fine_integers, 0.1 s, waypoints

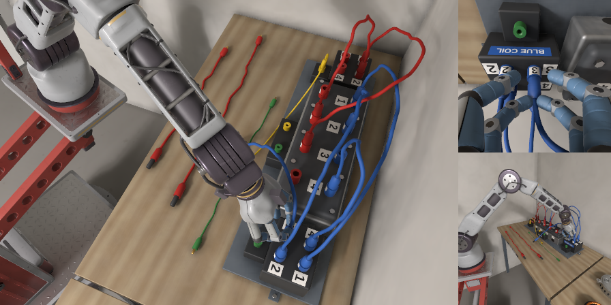R 309 -739 138, 18 -45 -87, 93 37 1, 33, tips 18 -24 147, 18 24 146, -18 10 144, -18 -10 144. Base. Camera 30 -827 852, 41 34 -85, 64 -77 1
30921,-73869,13829,15175,22254,-3870,3267,1842,-2438,14658,1842,2429,14621,-1842,978,14380,-1842,-1002,14387,0,0,0

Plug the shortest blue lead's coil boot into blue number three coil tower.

30946,-73854,14038,15144,22343,-3892,3250,1842,-2446,14656,1842,2438,14615,-1842,-895,13408,-1842,884,13417,-41,-14,2
